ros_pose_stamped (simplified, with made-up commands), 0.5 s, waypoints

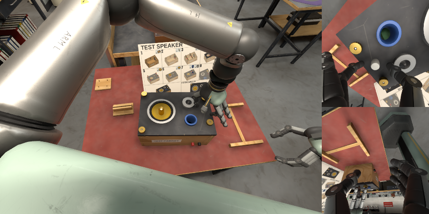R 363 -371 963, -6 57 -82, -99 -11 0, 70, tips 0 -45 145, 23 44 147, 0 43 147, -23 43 147. L 463 -96 967, 0 1 -100, 40 92 1, 52, tips 0 35 145, 23 -99 133, 0 -34 146, -23 -98 133. Base. Camera 122 12 1472, 52 12 -85, 23 -97 0
right_pose: {position: {x: 0.3628, y: -0.3708, z: 0.9633}, orientation: {x: -0.712, y: 0.635, z: 0.222, w: 0.201}}
right_gripper: {position: 0.0702}
right_thumb: {thumb_x: 0.0000, thumb_y: -0.0447, thumb_z: 0.1449}
right_index: {index_x: 0.0230, index_y: 0.0436, index_z: 0.1465}
right_middle: {middle_x: 0.0000, middle_y: 0.0432, middle_z: 0.1468}
right_ring: {ring_x: -0.0230, ring_y: 0.0432, ring_z: 0.1466}
left_pose: {position: {x: 0.4632, y: -0.0957, z: 0.9666}, orientation: {x: -0.205, y: -0.979, z: -0.003, w: 0.002}}
left_gripper: {position: 0.0516}
left_thumb: {thumb_x: 0.0000, thumb_y: 0.0354, thumb_z: 0.1446}
left_index: {index_x: 0.0230, index_y: -0.0985, index_z: 0.1329}
left_middle: {middle_x: 0.0000, middle_y: -0.0339, middle_z: 0.1464}
left_ring: {ring_x: -0.0230, ring_y: -0.0978, ring_z: 0.1333}
base: {forward: 0.0000, left: 0.0000, turn_left: 0.000}

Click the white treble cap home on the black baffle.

right_pose: {position: {x: 0.3629, y: -0.3709, z: 0.9632}, orientation: {x: -0.712, y: 0.635, z: 0.222, w: 0.202}}
right_gripper: {position: 0.0709}
right_thumb: {thumb_x: 0.0000, thumb_y: -0.0446, thumb_z: 0.1454}
right_index: {index_x: 0.0230, index_y: 0.0432, index_z: 0.1465}
right_middle: {middle_x: 0.0000, middle_y: 0.0433, middle_z: 0.1468}
right_ring: {ring_x: -0.0230, ring_y: 0.0437, ring_z: 0.1466}
left_pose: {position: {x: 0.4639, y: -0.0952, z: 0.9817}, orientation: {x: -0.205, y: -0.979, z: -0.003, w: 0.002}}
left_gripper: {position: 0.0523}
left_thumb: {thumb_x: 0.0000, thumb_y: 0.0355, thumb_z: 0.1446}
left_index: {index_x: 0.0230, index_y: -0.1035, index_z: 0.1280}
left_middle: {middle_x: 0.0000, middle_y: -0.0337, middle_z: 0.1464}
left_ring: {ring_x: -0.0230, ring_y: -0.1020, ring_z: 0.1292}
